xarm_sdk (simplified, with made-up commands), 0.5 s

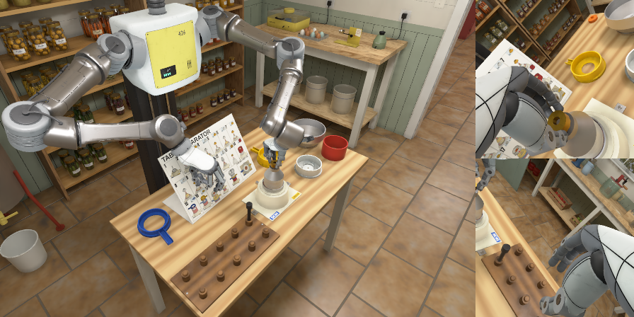R 546 -235 281, 0 0 -100, 90 43 1, 48, tips 13 19 134, 25 83 135, 7 83 135, -11 43 71. L 576 88 191, 0 -1 -100, 92 -39 1, 26, tips 15 -29 134, 26 -72 135, 7 -71 135, -11 -46 60. Base. Camera 1123 -688 971, -54 56 -63, 72 69 -1
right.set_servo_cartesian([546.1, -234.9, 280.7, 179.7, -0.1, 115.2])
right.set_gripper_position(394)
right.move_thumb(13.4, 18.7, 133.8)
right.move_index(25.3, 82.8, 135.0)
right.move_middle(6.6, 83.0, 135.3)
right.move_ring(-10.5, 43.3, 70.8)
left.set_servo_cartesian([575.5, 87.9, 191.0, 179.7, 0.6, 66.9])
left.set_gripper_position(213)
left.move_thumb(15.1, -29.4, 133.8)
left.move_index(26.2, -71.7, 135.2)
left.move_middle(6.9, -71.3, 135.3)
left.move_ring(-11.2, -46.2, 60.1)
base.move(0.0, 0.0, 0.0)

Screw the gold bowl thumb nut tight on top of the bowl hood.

right.set_servo_cartesian([546.3, -234.0, 281.0, 179.7, 0.0, 115.2])
right.set_gripper_position(395)
right.move_thumb(13.3, 17.9, 133.9)
right.move_middle(6.6, 83.7, 135.3)
right.move_ring(-10.4, 43.9, 70.3)
left.set_servo_cartesian([575.5, 88.9, 191.0, 180.0, -0.3, 64.3])
left.set_gripper_position(226)
left.move_thumb(15.0, -27.9, 133.8)
left.move_index(26.1, -72.6, 135.2)
left.move_middle(6.9, -72.2, 135.3)
left.move_ring(-11.1, -45.4, 60.7)
base.move(0.1, -0.1, 0.0)
